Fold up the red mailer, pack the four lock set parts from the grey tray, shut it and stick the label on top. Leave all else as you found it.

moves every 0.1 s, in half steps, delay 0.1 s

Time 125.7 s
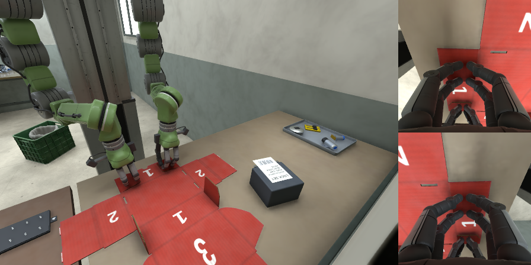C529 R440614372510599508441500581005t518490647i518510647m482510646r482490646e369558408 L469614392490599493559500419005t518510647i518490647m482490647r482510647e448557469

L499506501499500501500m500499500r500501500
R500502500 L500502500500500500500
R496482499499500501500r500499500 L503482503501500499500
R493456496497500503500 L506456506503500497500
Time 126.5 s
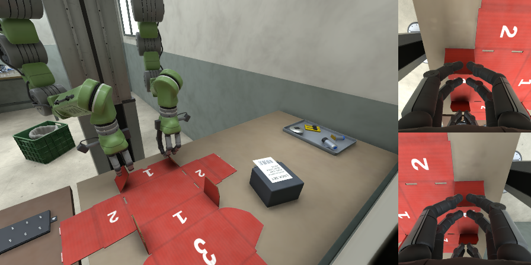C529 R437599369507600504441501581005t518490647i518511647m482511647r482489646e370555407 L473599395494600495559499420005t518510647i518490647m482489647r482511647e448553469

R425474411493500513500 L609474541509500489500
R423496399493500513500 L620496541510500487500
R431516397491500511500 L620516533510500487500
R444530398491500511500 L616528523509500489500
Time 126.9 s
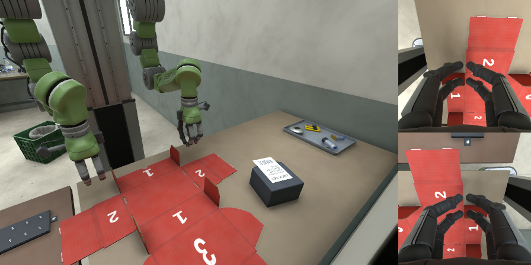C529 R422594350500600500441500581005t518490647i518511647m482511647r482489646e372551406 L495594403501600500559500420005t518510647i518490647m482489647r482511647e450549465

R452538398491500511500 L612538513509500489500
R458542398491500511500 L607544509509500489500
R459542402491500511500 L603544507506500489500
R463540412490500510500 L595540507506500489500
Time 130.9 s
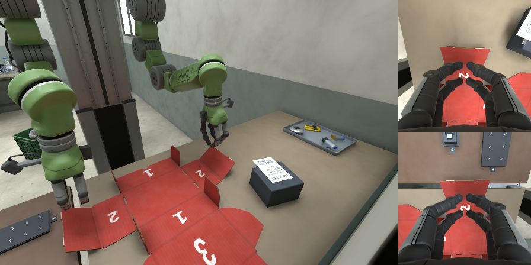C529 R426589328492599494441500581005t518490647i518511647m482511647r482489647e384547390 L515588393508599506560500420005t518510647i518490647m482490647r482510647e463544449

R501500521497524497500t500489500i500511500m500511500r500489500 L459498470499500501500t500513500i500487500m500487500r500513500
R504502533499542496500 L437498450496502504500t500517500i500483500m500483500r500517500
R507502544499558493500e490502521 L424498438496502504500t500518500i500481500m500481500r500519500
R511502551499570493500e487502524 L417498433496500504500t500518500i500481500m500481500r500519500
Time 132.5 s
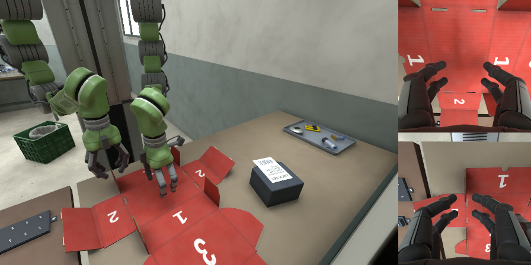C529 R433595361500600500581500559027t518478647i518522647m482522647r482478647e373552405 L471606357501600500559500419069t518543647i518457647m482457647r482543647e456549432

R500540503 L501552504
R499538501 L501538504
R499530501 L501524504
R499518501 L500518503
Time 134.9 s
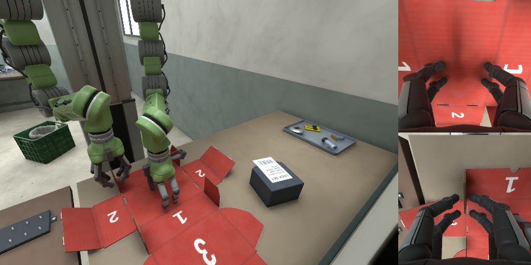C529 R433604361500600499580500559015t518484647i518516647m482516647r482486647e372556406 L472616357499600500559501419071t518544647i518456647m482456647r482543646e457551431

Rt500505500i500494500m500494500r500506500 Lr500501502
Rt500505500i500494500m500494500r500506500 Li500507502
Rt500505500i500494500m500494500r500506500 Lm500507501
Rt500505500i500494500m500494500 Li500507501
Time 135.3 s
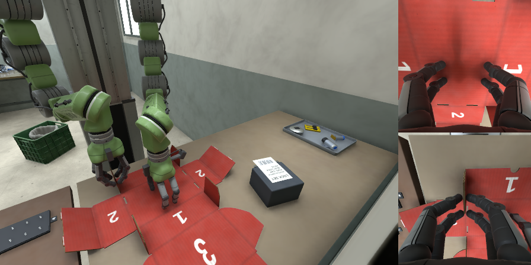C529 R433604361500600499580500559002t518491647i518509647m482509647r482493647e372556406 L472616357500600500559500419071t518543647i518456647m482456647r482543647e457551431

Rt500505500
Rt500509496i500486493m500486493r500514493
Rt500518489i500473483m500474483r500527483 Li500507501m500507500
Rt500525483i500463472m500464473r500537472 Lr500501500
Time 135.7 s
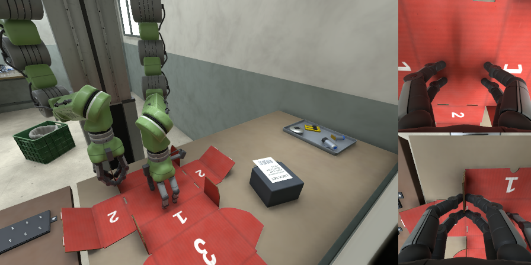C529 R433604361500600499580500559000t518493647i518507647m482506647r482495647e372556405 L472616357500600500559500419071t518543647i518457647m482457647r482543647e457551431

Ri500464474m500465475r500536474
Rt500525484r500536474
Rt500525485i500464475
hold
Li500507501
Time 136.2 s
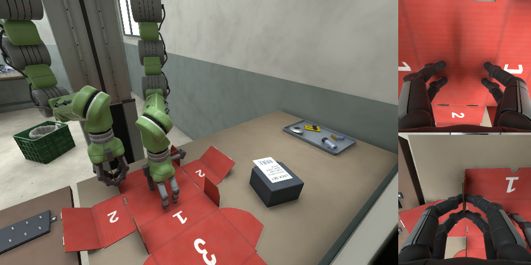C529 R433604361500600499580500559000t518494646i518506646m482505646r482496646e372556406 L472616357499600500559501419071t518543647i518457647m482457647r482544646e457551431

Lr500500501
R507498490
R517492477
R524490465
R530492459 Lr500499501
R531496458 L501534507
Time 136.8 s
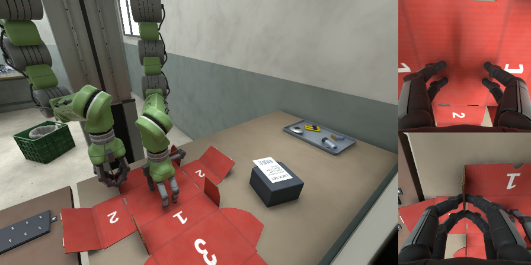C529 R436603357500600500580500559000t519494646i518506646m482505646r482496646e377556402 L471616356500600500559500420068t518543647i518460646m482461646r482546647e456551431

R531502458 Li500503502m500502501r500496501
R531512458 Li500502502m500500501r500494501
R528522460 Li500501502m500499501
R527530465 Li500499502m500497501r500492500
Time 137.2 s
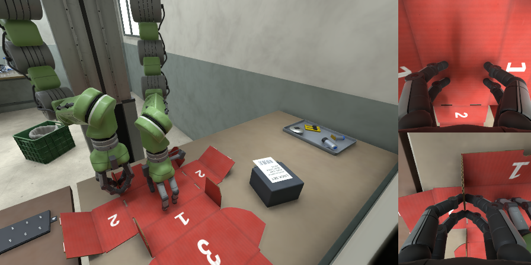C529 R442603349500600500580500559000t519494646i518506646m482505646r482496646e384555396 L471616356500600499560500420066t518543647i518461646m482463646r482548647e456551431

R524538468 Lm500496501r500491500
R518544473 Li500498502m500495501r500491500
R513546479 Li500498502m500495501r500491500
R507540487 Li500498503m500495502r500491501
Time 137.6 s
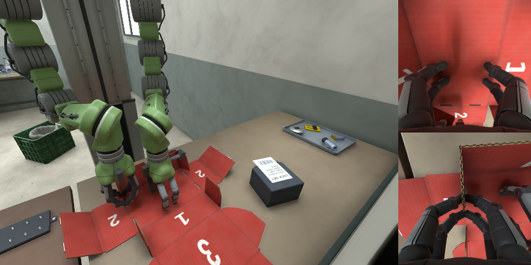C529 R447609343500600500580500559000t519494646i518506646m482505646r482496646e389555392 L472616356500600500560500420068t518543647i518459646m482461646r482545647e457551431

R503526497 Lm500495502
Li500498503m500495502r500491501
Lm500495501r500492500
Lm500494501
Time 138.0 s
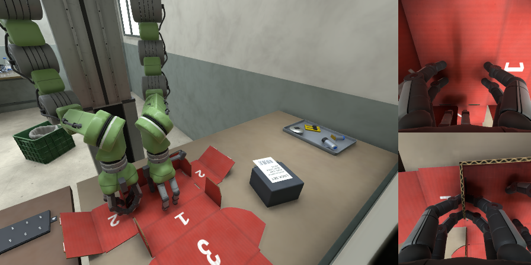C529 R448612342500600500580500559000t518494646i518506646m482505646r482496646e389556391 L472616355500600500560500420070t518543647i518458647m482459647r482543647e457551431

L497528517i500498502
L497514517
R496508504 L499496516i500497501m500493500
L499474513499500499500r500497500
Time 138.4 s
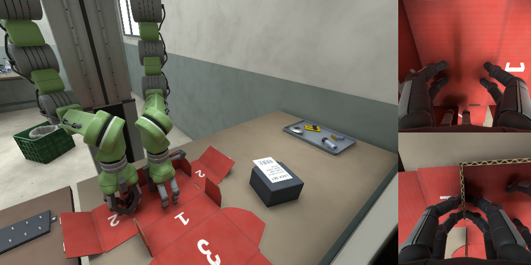C529 R448613342500600500580500559000t518494646i518506646m482505646r482496646e389556391 L472616356500600501560501420068t518543647i518460647m482458647r482539647e456551431

L499446507i500495500m500500499r500502500
L494422503499498499500i500500499m500503500r500505500
L490410504499496499500m500504500r500506500
L483410511500496500500m500503500
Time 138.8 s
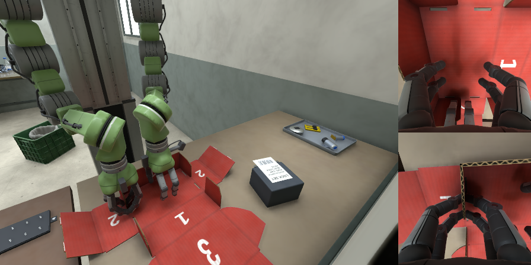C529 R448612342500600500580500559000t518494646i518506646m482505646r482496646e389556392 L471604357500600500561500420071t518543647i518456648m482455647r482539647e456549433

L473430524500496500500
L457464539
L453500547
L463532537
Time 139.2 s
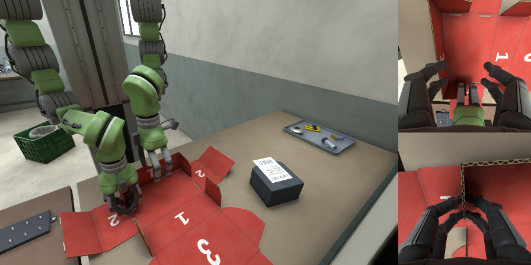C529 R447612342500600500581500559000t518494646i518506646m482505646r482496646e389556392 L465592363501600499562499422071t518543647i518457647m482457647r482542647e453548439

L477556523
L491568508
L499566501501500501500
L503556497
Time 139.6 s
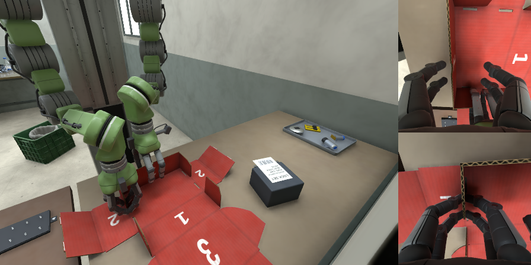C529 R447613342500600500581500559000t519494646i518506646m482505646r482496646e389556392 L461604367501600500562499422071t518543647i518457647m482457647r482542647e452553443

L503546497501500501500
L503540497
L503534500501500501500
L503526500
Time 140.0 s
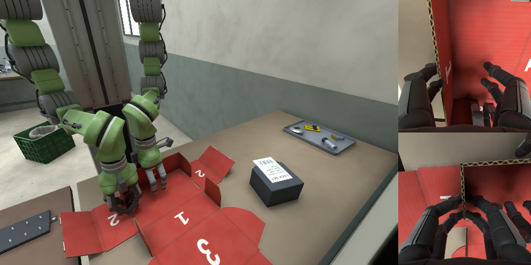C529 R447613342500600500581500559000t519494646i518506646m482505646r482496646e389556392 L461612366500600501562501422071t518543647i518457647m482457647r482542647e452554442

L501520501
L500516503501500501500
L499522504
L500528506t500499500r500502501
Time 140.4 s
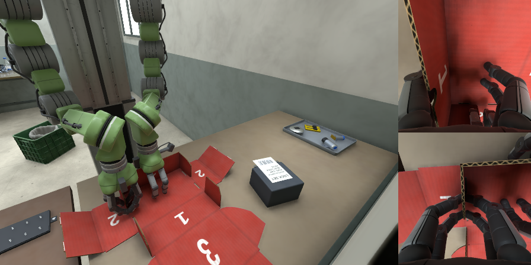C529 R447612342500600500580500559000t518494646i518506646m482505646r482496646e389556392 L462616366499600501562501422070t518543647i518457647m482457647r482541646e452555441

L499532507r500503501
Li500501499r500505501
Lt500501500
Lr500506502
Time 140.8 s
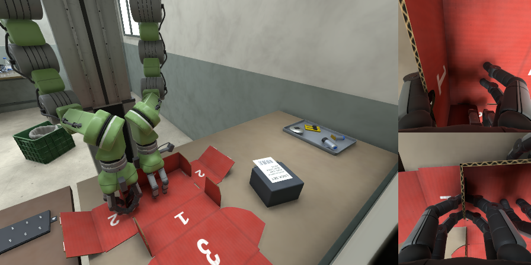C529 R447612342500600499580500559000t518494646i518506646m482505646r482496646e389556391 L462616366501600499563499422070t518542646i518456647m482456647r482540645e452555442

Li500502500m500502500
R500502497 Lm500503500r500507503
Lt500501501
Lr500508503
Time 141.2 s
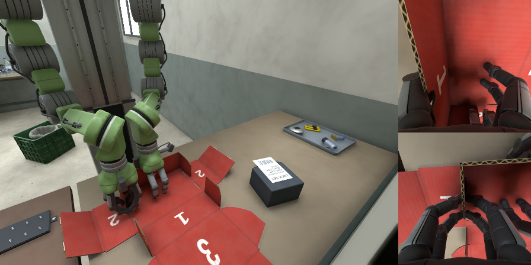C529 R447612342500600500581500559000t519494646i518506646m482505646r482496646e389556391 L462616366500600498563498422070t518543646i518456646m482456647r482540645e452555442

Lm500503500r500508503
R501502496 Lr500509503
Lm500503500
Rm500466476r500535474 Lr500510503
Rm500467476r500534474
Rt500519489i500472483m500474483r500526482
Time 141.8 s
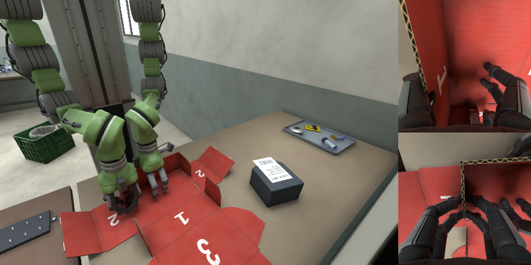C529 R447612342500600500581500559000t519494646i518506646m482505646r482496646e389556391 L462616366501600498563498422070t518543647i518457646m482457647r482541646e452556443

Rt500506497i500490496m500493496r500508496 Lr500511503
Rt500499500i500501500m500504500r500496500
Rt500498500i500502500m500505500r500495500 Lm500503500r500512503
Rt500498500i500502500m500505500r500495500
Rt500498499i500502499r500496500 Li500502501
Rt500495500i500506500m500506501r500493501 Lr500513502
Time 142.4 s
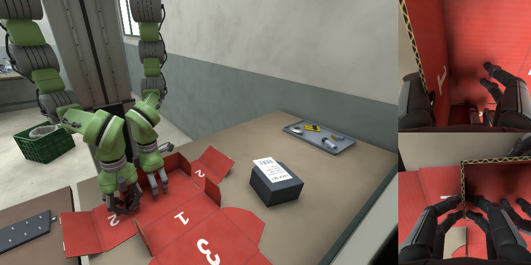C529 R447612342500600500580500559002t519491646i518508647m482510646r482491646e389556391 L462616366500600497563498422070t518543647i518457646m482457647r482541646e452556443

Rt500489500i500511500m500510500r500488500 Li500501501
Rt500488501i500513501m500512501r500487501 Lt500499500r500514502
Ri500510500
Rr500495500 Lm500502500
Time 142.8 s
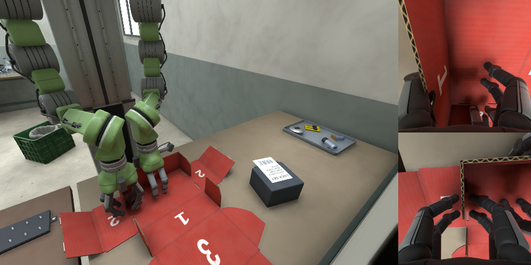C529 R447612342500600499580500559021t519481646i518517647m482519646r482481646e389556391 L462616366500600498563498422070t518544647i518458647m482458647r482542646e452556443

Rm500502500
Lr500514502
R506498494 Lt500498500m500501500
R509492489m500499500r500501500
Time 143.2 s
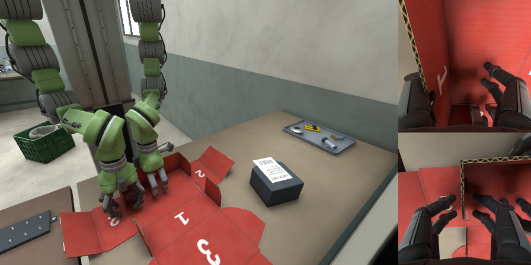C529 R447612342500600499580500559030t519477647i518523646m482524647r482476646e389556391 L462616366500600498563498422070t518544647i518458647m482458647r482542646e452556443

R514486483500498500500
R514484480 Li500500499r500515502
R514484480501498501500
R514484480501498501500
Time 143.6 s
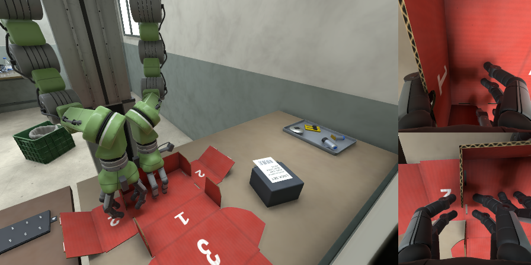C529 R450609339500600499580500560030t519477647i518523646m482523647r482477646e391554389 L462616366500600498563498422069t518543647i518458647m482458647r482542646e452556443

R516484479500496500500
R518486476 Lr500516502
R523490466 Li500499501m500501500
R527494459
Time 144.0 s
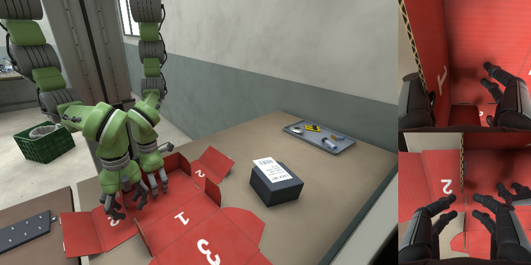C529 R453605335500600499579500562030t519477647i518523646m482523647r482477646e395552386 L462616366500600497563498422069t518543647i518458646m482458647r482542646e452556443

R531498455
R531502455 Lm500500501r500514501
R528504458 Lm500500501r500511501
R521504468 Li500501500r500510501
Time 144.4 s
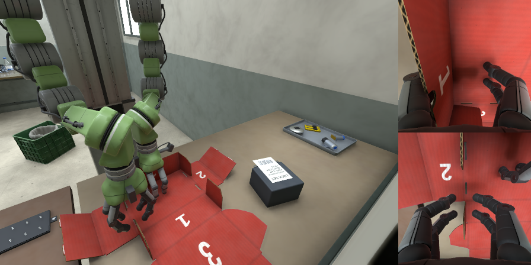C529 R460605325500600500579500562030t519477647i518523646m482523647r482477646e403547377 L462616366500600497562498422070t518542647i518457647m482457647r482548647e452556443

R511502480 Lm500501500r500509502
Lt500500499r500508502
Lm500500499r500507501
Lr500506502
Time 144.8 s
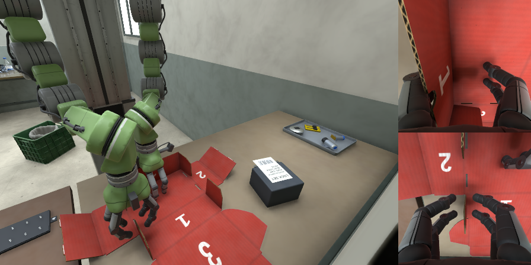C529 R461605323500600499579500562030t519477647i518523646m482523647r482477646e405546375 L462616366500600497562498422070t518542646i518457647m482457647r482548647e452556443

R503502497 Lt500501500r500505501
Li500501500r500504502
Rt500494500i500506500m500489499r500509500 Lr500503502
Rm500485495r500515495 Lm500501500r500502502
Rm500485495r500515495 Lr500501502
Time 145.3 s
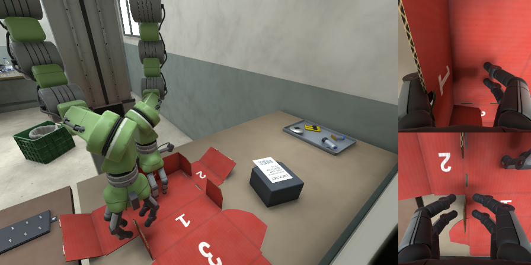C529 R461605323500600499579500562032t519476647i518524646m482521647r482478647e405546375 L462616365500600497562498422071t518543646i518456646m482457646r482548646e452556443

Rm500485494r500515494 Li500502500r500500502
Ri500501500m500486493r500514493 Lr500499502
Rm500486492r500514492 Li500503501m500501501r500498503
Rm500486492
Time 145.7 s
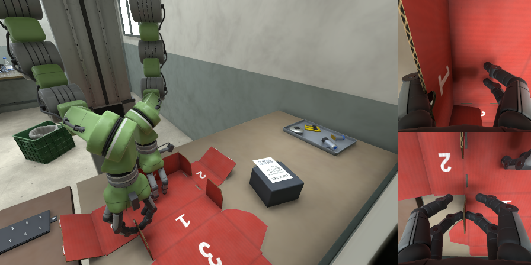C529 R461605323500600499579500562042t519471647i518529647m482507642r482492642e405546375 L462616365500600497562498422071t518543646i518456646m482457646r482547646e452556443

Lr500497503
Lr500496502
Li500504500r500495502
Lr500494502
Lm500502500
Li500504500r500493502
Lr500492503
Lr500492503
R500500503 Li500503501r500491503
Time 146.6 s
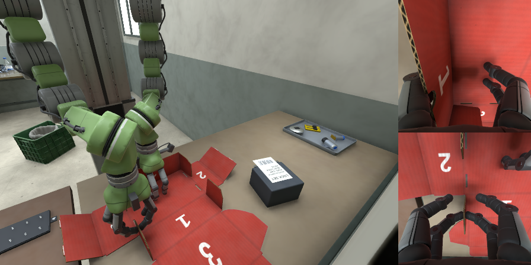C529 R461605323500600500579500562042t519471647i518529647m482506642r482493642e405546375 L462616365500600497562498422069t518543646i518458646m482457647r482547646e452556443

Lr500491502
Lr500490502
Lr500490501
Li500501500r500489501
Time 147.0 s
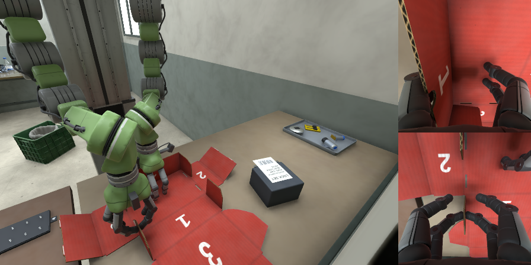C529 R461605323500600499579500562042t519471647i518529647m482506642r482493641e405546376 L462616365500600497562498422069t518543646i518458647m482458647r482546647e452556443

R499500501
R491494511 Lm500500499r500488501
R484490524
R480490531 Lr500488502
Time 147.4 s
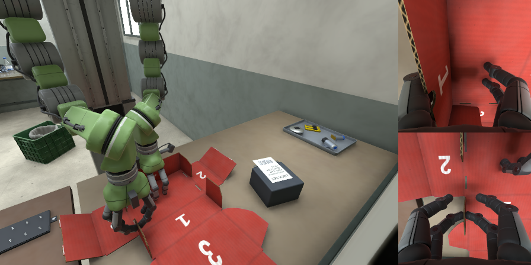C529 R460604325500600500579500562042t519471647i518529647m482506642r482492641e404547376 L462616365500600498562498422070t518543646i518457646m482458646r482545646e452555442

R479492532
R477496534 Lm500501501
R477502534
R477510534 Li500501501r500492502
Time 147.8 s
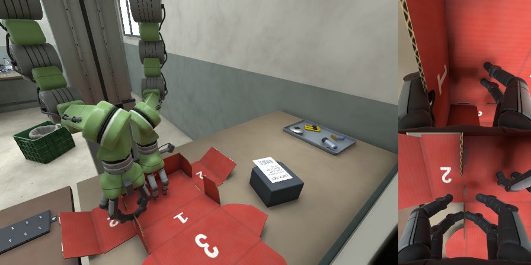C529 R455603332501600499579500562042t519471647i518529647m482506642r482493641e398550383 L462616365500600497562498422069t518543646i518458646m482457646r482542646e452555442

R476516532
R477520531
R479524530 Lr500493502
R482526524
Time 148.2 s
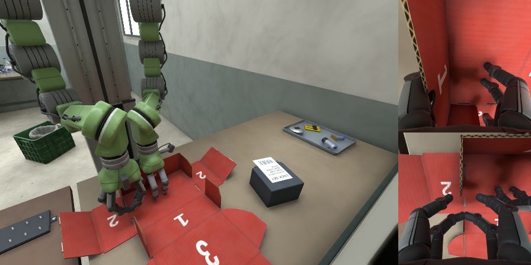C529 R451606338500600499579500562042t519471647i518529647m482504640r482495640e393553388 L462616365500600498562498422069t518543646i518458647m482457647r482542646e452555442

R483530520 Li500499500
R490524513 Li500499500
R497512506 Lr500493502
hold
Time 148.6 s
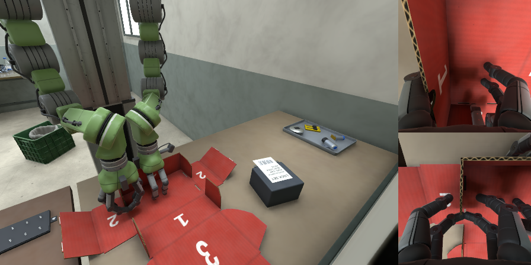C529 R448611341500600499579500562042t519471647i518529647m482505641r482494640e390555391 L462616365500600498562498422069t518543646i518458647m482457647r482542646e452555442

Li500499500r500494502
L501500499500500500500r500494503
Li500498500
Li500499500
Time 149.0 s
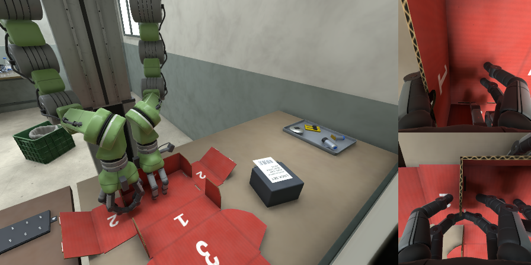C529 R448611341500600500579500562042t519471647i518529647m482505641r482494640e390556391 L462616364500600495562496422070t518543646i518457647m482457647r482538648e452556443

L499504504r500499500
L497504506r500502500
Rt500505500i500496500m500515506r500486506 L497506506504500501500r500503499
Rt500506500i500495500m500516506r500485506 L500508503508500503500
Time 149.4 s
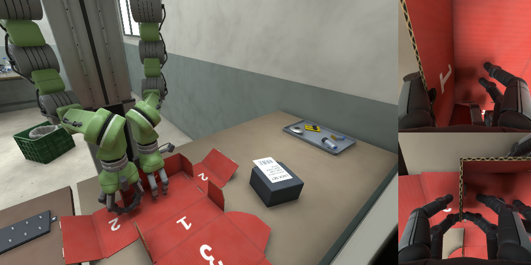C529 R448611341500600500579500562042t519471647i518529647m482505641r482494640e390555391 L462616364500600496562497422070t518543646i518457647m482457647r482539648e452556443

R501498499 L501510501511502503500r500503499
R507496487t500505500i500495500 L501514501513502504500
R513492479i500495500r500498501 L500516503513502504500r500504500
R514490477t500504499i500496499m500496499r500504499 L501520504514502506500
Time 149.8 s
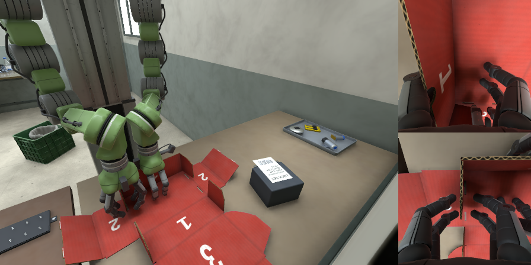C529 R449610340500600499579500562029t519478647i518523646m482520646r482480646e390555390 L462616364498600501561502421070t518543646i518457647m482457647r482539646e453555440

R514490477500502500500t500501500i500499500m500499500r500500501 L500524506514502509500t500500501r500505502
R514490475i500499500m500500501 L500528506516500510500r500507502
R516492473m500502500 L500530508516500510500r500508502
R517492472m500501500 L499532510t500502501r500510502
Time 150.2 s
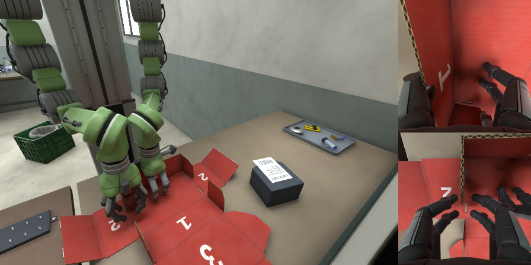C529 R453608335500600499579500561025t519480647i518521646m482519647r482480647e395552385 L463616363496600505561507421068t518541646i518457647m482457647r482538645e454553435

R520494469 Lt500503501r500511502
R527494462r500500499 Lm500500499r500512502
R533494456 Lt500504502r500513502
R534494452 Lr500514502
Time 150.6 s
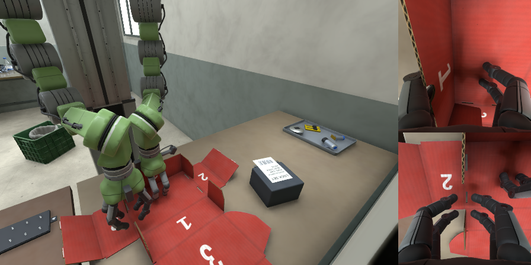C529 R458606327500600500579500561024t519480647i518520646m482520646r482480646e401549379 L463616363496600505561507421068t518541646i518457647m482457646r482538645e454553435

R533498453 Lt500504502r500515502
R533498453 Lt500504502m500501501r500516502
R533498453 Lt500504502r500517502
R528498458 Lt500505502r500518502
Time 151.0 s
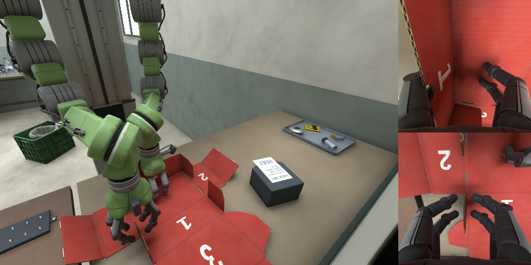C529 R463605319500600500579500561024t519480647i518520646m482520646r482480646e407544373 L463615364496600505561507421069t519542647i518457647m482457646r482538646e454553436

R521498468 Lr500519501
R513500482 Lr500520501
Lt500505501r500520501
Lr500521501
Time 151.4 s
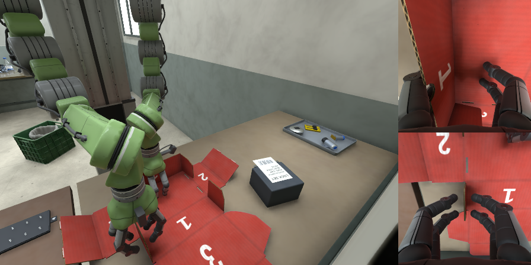C529 R467605314500600500579500561024t519480647i518520646m482520646r482480646e412539367 L463615364496600505561507421069t519542647i518457647m482457647r482539647e454553436

Lr500522500
Lr500522500
L501536507t499505500r500523500
R503506494 Lr500524500
R504508493
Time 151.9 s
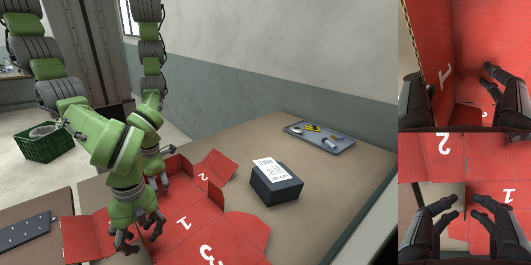C529 R467604314500600499579500561024t519480647i518520646m482520646r482480646e412539367 L462615364496600505561507421070t519543647i518457647m482457647r482540646e454553436

Lr500525499
hold
Lr500526499
hold
Rt500491500i500509500m500485495r500514497 Lt499504501r500527499
Rm500482493r500518493 Lm500502500
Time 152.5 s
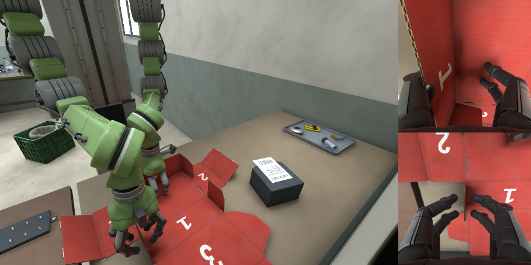C529 R467605314500600499579500561024t519480647i518520646m482520646r482480646e412539367 L462615364495600505561507421071t519544646i518457647m482457647r482540646e454553436

Rm500483493r500518493 Lt499503501r500528499
Rm500484491r500517491
Rm500484491r500516491 Lm500501500r500529499
Rr500516491 Lr500529498
